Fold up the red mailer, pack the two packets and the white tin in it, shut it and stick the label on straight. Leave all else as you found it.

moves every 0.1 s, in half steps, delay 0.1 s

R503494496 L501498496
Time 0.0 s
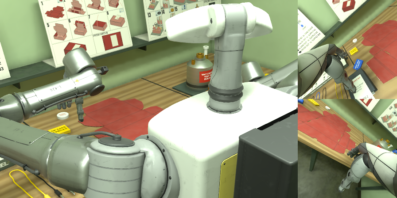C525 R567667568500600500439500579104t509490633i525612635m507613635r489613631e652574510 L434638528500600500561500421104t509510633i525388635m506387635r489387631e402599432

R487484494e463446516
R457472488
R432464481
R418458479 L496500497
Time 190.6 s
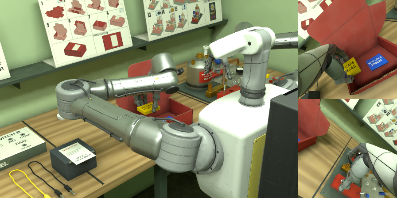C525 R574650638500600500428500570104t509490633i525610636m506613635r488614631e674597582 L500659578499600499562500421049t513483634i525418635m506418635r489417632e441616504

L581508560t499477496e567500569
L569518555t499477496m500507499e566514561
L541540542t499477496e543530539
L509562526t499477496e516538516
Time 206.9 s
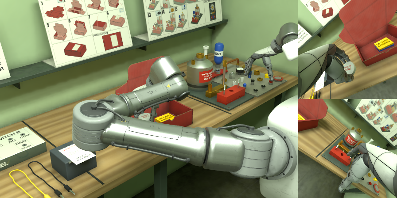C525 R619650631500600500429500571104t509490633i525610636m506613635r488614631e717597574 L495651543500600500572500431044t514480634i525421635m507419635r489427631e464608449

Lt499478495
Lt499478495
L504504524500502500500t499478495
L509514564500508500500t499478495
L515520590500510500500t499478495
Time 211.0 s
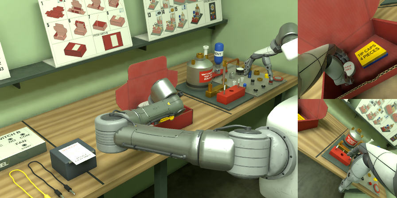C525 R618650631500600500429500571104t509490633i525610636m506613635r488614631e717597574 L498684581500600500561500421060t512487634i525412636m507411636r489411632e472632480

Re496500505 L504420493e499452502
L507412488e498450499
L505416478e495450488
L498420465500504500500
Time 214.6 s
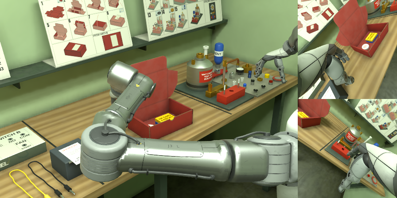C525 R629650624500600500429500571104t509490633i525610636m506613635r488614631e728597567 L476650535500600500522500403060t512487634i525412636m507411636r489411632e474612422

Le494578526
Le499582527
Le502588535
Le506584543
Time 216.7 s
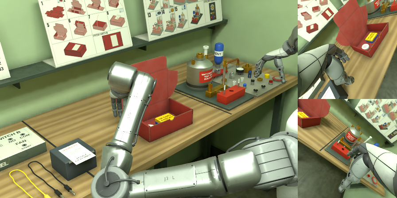C525 R629650624500600500429500571104t509490633i525610636m506613635r488614631e729603569 L476650535500600500522500403060t512487634i525412636m507411636r489411632e476651439

Re496566520
Re490580525 L500498497
Re486596527
Re476604529 Le502506507
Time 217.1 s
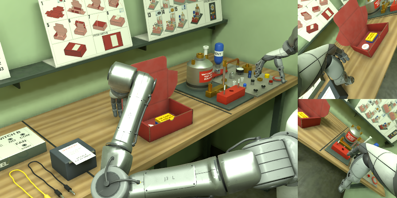C525 R629650624500600500429500571104t509490633i525610636m506613635r488614631e728615572 L476650535500600500522500403060t512487634i525412636m507411636r489411632e476651439

Re467604528
Re465586523
hold
hold
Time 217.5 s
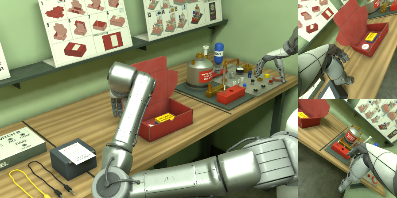C525 R629650624499600500430499571104t509490633i525610636m506613635r488614631e724636576 L476650536500600500522500403060t512487634i525412636m507411636r489411632e477652440

hold
hold
R494498495t500502501r500499500 L499500502501500498500t500499500m500501500
R458500482502496504500t501506501i500499500m500496500r500496500 L493500512506496487500t501496500i500504500m500504500r500504500
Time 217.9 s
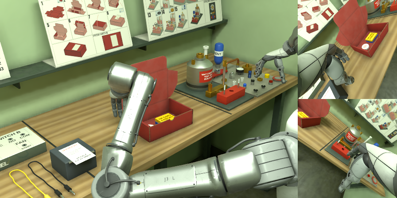C525 R629650624500600500429500571104t509490633i525610636m506613635r488614631e723637577 L476650535500600500522500403060t512487634i525412636m507411636r489411632e477652440

R420500466505490507500t501509501i500496500m500493500r500493500e447532534 L484500523509490474500t501495500i500505500m500505500r500505500
R402500459508488509500t502510500i500493499m500490500r500491500e432536540 L479502529511490468500t501495500i500505500m500505500r500505500
R400500458507490511500t501507500i500496498m500490500r500490500 L479504529514490467500t500499500i500501500m500501500r500504500
R402500456506490512500i500497498m500490500r500489500 L483502527515488469500t500494499i500504499m500502499
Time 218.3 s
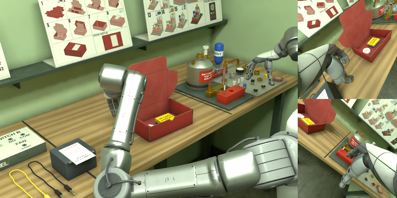C525 R615650619496600503426495567089t510499635i525603637m506605635r488606631e713641583 L474650540516598506528501404050t513482634i525416636m507416636r489415632e478654443

R403500457506488512500t501503499i500496499m500495500r500490500 L483500527512488469500t500499500i500502500m500501500
R403502457505488509500i500495500m500495500r500496500 L482502532512488469500t500497500i500502500m500502500
R403502460505488509500t501504500i500495500m500496500r500497500 L479504535512488469500t500501500i500499500m500501500
R402500459507488511500t501504500i500495500r500499500 L479506535512488469500
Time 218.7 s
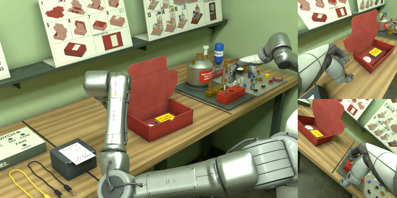C525 R593651610489599507421487560076t511504634i525597635m506596635r489594631e697647590 L471651548539591517536502407045t514480634i524419635m507418635r489418632e480658447

R403500457506490512500t501504500 L478504536514488470500t500501500
R403500457506490512500t500504500m500498500 L477504538514488470500
R403502460507488511500t500512500i500493500m500496500 L477506538512488469500
R403502460507488511500t500501500i500499500m500499500 L478506536512488476500
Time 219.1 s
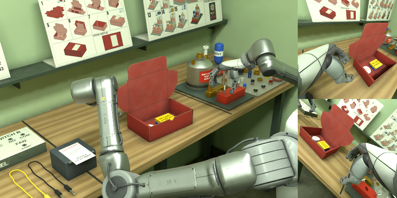C525 R571651602481598510418479553067t512509634i524592635m506592635r489593631e677653594 L466652557557577529544501410046t514480634i525418635m507419635r489418632e482661453

R405502459507490511500i500502500m500501500 L477504538511488483500
R405502459507490511500 L476504542511488486500
R406502460506488512500 L473504545510488488500
R405502461506488512500t500499500 L471506551510488488500
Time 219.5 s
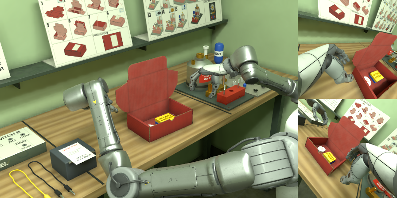C525 R549652593473596513416471545065t512511634i525592635m506592635r489593631e658657594 L461653566566564540551500414046t514480634i525418635m507419635r489418632e485663459

R405502461507488511500 L469506554510486488500
R405502461507490511500 L469508554510486488500
R407504466506490512500 L470506550509488489500
R415518487505492509500 L483502530505492494500
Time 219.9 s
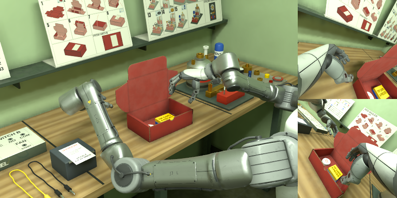C525 R527652585466593514414463536066t512510634i525592635m506592635r489593631e640660590 L454654578569553549559500419046t514480634i525418635m507419635r489418632e487660469

R429532512502494507500 L497498510
R448546530
R464556541 L504496498
R478562539
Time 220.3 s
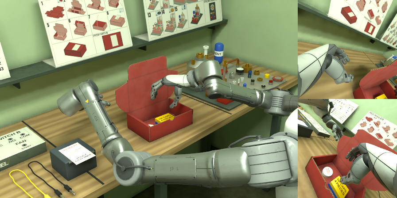C525 R510659585461591514414459531066t512510634i525592635m506592635r489593631e629663585 L451655583569550553561500421046t514480634i525418635m507419635r489418632e488658473

R487558528
R495546516
R500536510
R501528506502500501500
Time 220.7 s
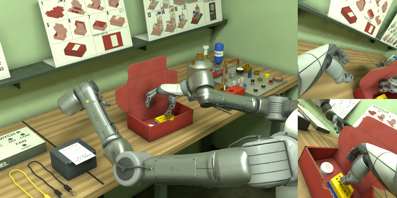C525 R506671591461591514415458531066t512510634i525592635m506592635r489593631e629669583 L451655583568550553561500421046t514480634i525418635m507419635r489418632e488658473

R502524504
R502518504
hold
R499516504t499496500
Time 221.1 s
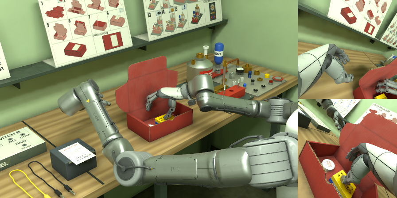C525 R506674592461591515415458531063t512513634i525592635m506592635r489593631e630670582 L452654582568550553561500421046t514480634i525418635m507419635r489418632e488658473

hold
Rt499495500
hold
Rt499494501 L500498503
L502500504
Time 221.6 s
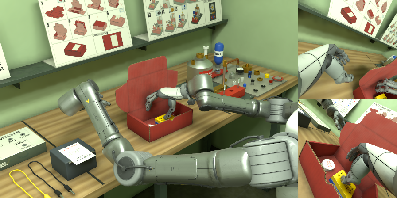C525 R506674592461591514414459531064t512512633i525592635m506592635r489593631e630670582 L451655583568550553561500421046t514480634i525418635m507419635r489418632e488658473

Rt499493501
L502500501
hold
Rt499492500
L508498512
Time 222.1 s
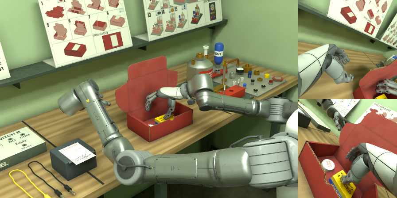C525 R506674592461591514414459531064t512512634i525592635m506592635r489593631e629670582 L451655583568550553561500421046t514480634i525418635m507419635r489418632e489658473

Rt499491500 L522498530501500498500
L534498538
Rt499491499 L543498532
Rt498490499 L544498513
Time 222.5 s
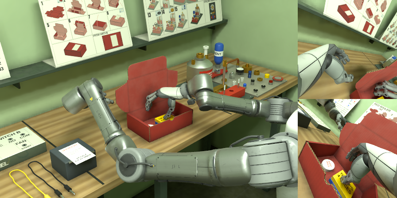C525 R506674592461591514414459531064t512512634i525592635m506592635r489593631e629670582 L455655588569550553561500421046t514480634i525418635m507419635r489418632e490658477

L541500487
L541500472
Rt498490500 L548500469
L555500480
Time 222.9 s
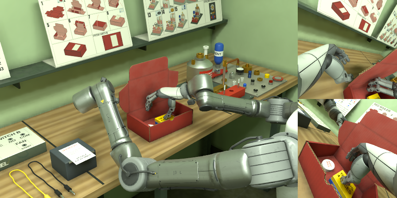C525 R505674592461591514414458531065t512511634i525592635m506592635r489591631e629670582 L464655587568550554562500421044t514478634i525418635m507419635r489418632e492666473

Rt498489500r499503500 L556498494t499504501
L553498507t500502501i500503500m500503500r500503500
Rr499504500 L545498514t499501500i500501500m500501500
Rt498488499r499504500 L536502516t500493499i500504500m500502500r500505500
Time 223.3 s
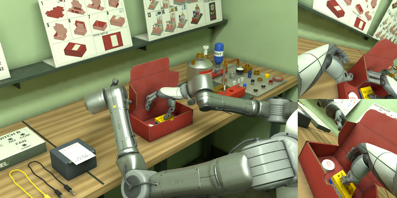C525 R506674592461591515414458530064t512511634i525592635m506592635r489590631e630670582 L475654584568550554562501421041t514477634i524419635m507420635r489419632e494673469

Rr499504500 L527502517t501485497i500508499m500504499
L522500520t501486497r500503500
Rt498488499r500502499 L518500520t501485496i499509498m500506499r500503500
Rt498487499 L515500520t500492498i499505499m500503500
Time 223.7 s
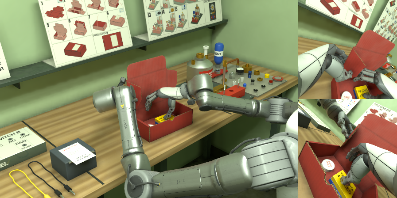C525 R505674592461591514414459531065t512511634i525592635m506592635r488594632e629670582 L481655588569550553561500421026t516466632i525425635m507424634r489424632e496674471

L512500517t499493499i500507499m500504500r500504500
Rt498488500r500501500 L510498516t499494499i500507499m500503500r500504500
Rt498489500 L509498515t499493499i500507499m500504500r500504500
Rt498490500r500500501 L508498512t499492498i499507498m500504499r500503500
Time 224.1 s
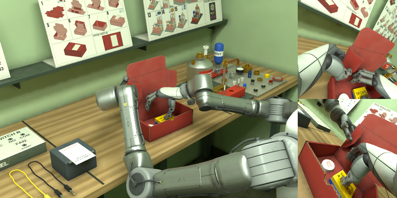C525 R505674592461591514414459531066t512510633i525592635m506592635r488594631e629670582 L483655591569550553561500421014t517459631i524431634m507429634r489428632e497674473

L505500509t499492497i500507498m500504499r500503500
L504500508t498493498i500507499m500504499r500503500
L504500508t498493498r500503500
Rt498490499r500499500 L505500509t498493498m500502500
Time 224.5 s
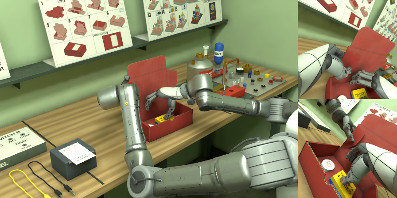C525 R505674592461591514414459531065t512511634i525592635m506592635r488594632e629670582 L483655593569550553561500421005t518456630i524435633m507434633r489432632e498673475

L505500509t498491497i499506498m500502500r500502500
L505500509t498491497i499507498m500503500r500502500
Lt497491497
Rt498491500 Lt497491497r500502500
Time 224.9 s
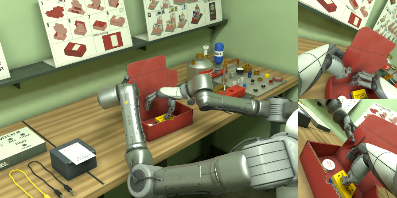C525 R505674592461591515414459530065t512511633i525592635m506592635r488593632e629670582 L483655594569549553561500421004t518455631i524436634m507435634r489435632e498673476

Lt497490497m500503499
L506500502t497490497i500507498
Rt499492499 L506500499t497490497i500508498m500504499r500504498
L504500498t497490497
Rt499492500 L504500498t496490496
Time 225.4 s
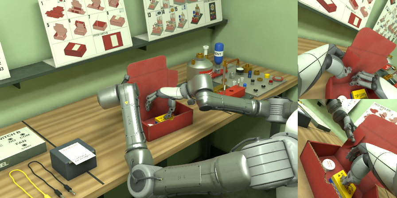C525 R506674592461591515414459530065t512511632i525592635m506592635r488593632e630670582 L483655594569549553561500421004t518456632i525436634m507436634r489437631e498673476

Rt499494500 L504500495t498494498i499504499m500502499r500501500
Rt499495500 L501500493t500499500i500499500m500499500r500500501
L499500492
Rt499495500 L498500490t500500499r500500499
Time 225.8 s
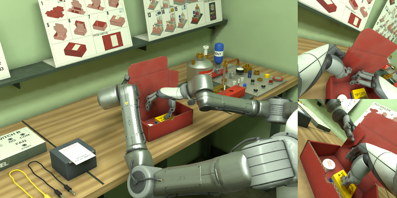C525 R506674592461591514414459531064t512512632i525592635m506592635r488593632e630670582 L484655593569550553561500421006t518457632i525435635m507435635r489435633e498673475

Rt499496500 L496500489t500499499r500501499
L494498488t500499499
Rt499497501 L490498484t500501499i500498499m500499499r500499499
L486498479t499507500i500493500m500494499r500495499
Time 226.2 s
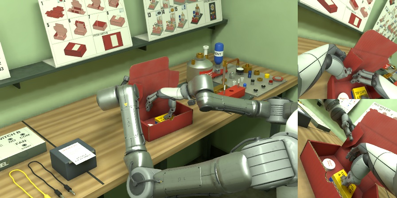C525 R506675592461591514414458531063t513513632i525592635m506592635r489592632e630670582 L483655591569550553561500421009t517459632i525434635m507433635r489433633e497674473

Rr500500499 L480498474t499504500i499496500m500497499r500498499
L474498469t499508501i499494501m499495500r500494499
Rt499495501 L468500454t498513501i500493500m499492500r500492498
Rr500501500 L461500430t498515501i500489500m499488500r500489500
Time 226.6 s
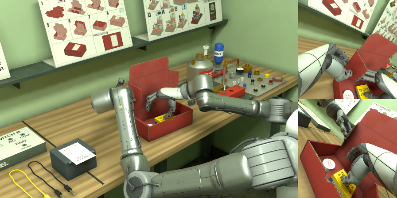C525 R506675592461591514414459531062t513514632i525592635m506592635r489592631e630670582 L478655584568550553561500421025t516467633i525426635m507426634r489427631e495674469

L466500434t498510501i500491500m500492501
Rt499494501 L484500466i500496501m500498501
Li500501501
Rt499494501
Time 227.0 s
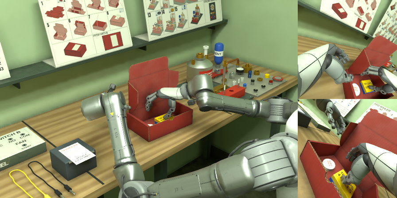C525 R506674592461591514414459530062t513513633i525592635m506592635r489592631e630670582 L472655574568550553561500421047t514480634i525416635m506417635r489418631e492676460

Rt499493501
R500510500 L501498498499500502500
R503492497t498490501i500502500m500502500r500502500e502496501 L509494489497504513500
R506468492t498489500e501484508 L517490475497510526500
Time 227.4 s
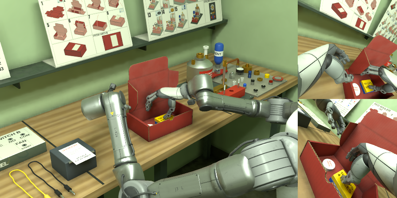C525 R506674592461591514414459531063t512513634i525592635m506592635r489592631e630670582 L473655574568551553561501421046t514480634i525418636m506418635r489418631e492676460

R513442487t499491500 L525488466495514532500
R521426484t500501500 L529488464493514533500
R540432489t501504500 L525488466496514533500
R561446495 L525490466496514533500
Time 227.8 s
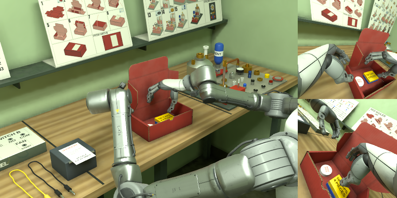C525 R509662589460591515415458531073t511504634i525594635m506594635r489594631e630665584 L477654567558568545552511415046t514480634i525418636m506418635r489417631e489673455

R576460502 L529490467495514532500
R581470509t500501500i500498500m500499500r500498500 L531488466493514533500
R576478521489502501500t501504500i500495500m500495500r500494500 L534490471494514533500
R568482534476506501500t501508500i500492500m500492500r500491500 L536492478495514532500t500501500i500499500m500499500r500499500
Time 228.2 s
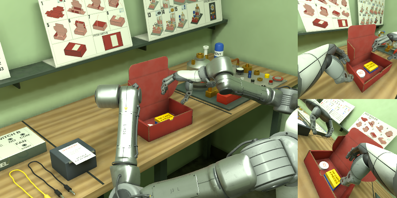C525 R524654590460590514415457531069t512507634i525593635m506593635r489593631e640663589 L482652559543582537539520410046t514480634i525418636m506418635r489417631e486671450

R559488551463508501500t502510500i500495500m500490500r500495500 L539492490498514532500t499505500i500495500m500495500r500496500
R552492563456510500500t501505500i500495500m500495500r500495500 L543494504498514532500t499508500i500492500m500492500r500492500
R548496568452510502500t501504500i500495500m500496500r500496500 L549496522500510531500t499509500i500491500m500491500r500491500
R545498568452510502500t501503500 L555498537506506531500
